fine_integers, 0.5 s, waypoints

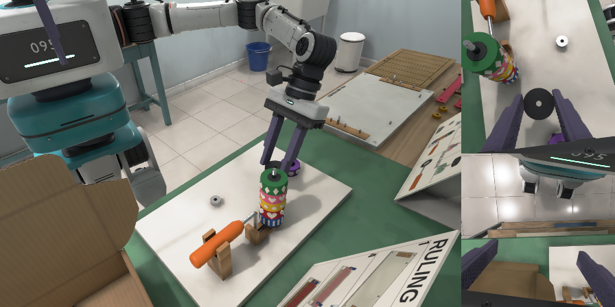R 301 -48 380, 0 0 -100, 0 100 0, 128. L 517 342 109, 5 -39 -92, -99 -11 -1, 47. Base. Camera 889 10 549, -67 39 -63, 54 84 -5
30082,-4844,37954,14,31412,33,12800,51731,34248,10936,21228,-18993,4397,4668,0,0,0

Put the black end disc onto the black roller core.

30094,-4858,37957,18,31397,36,12800,55762,30515,20667,21191,-18942,4347,3688,-63,-1,1
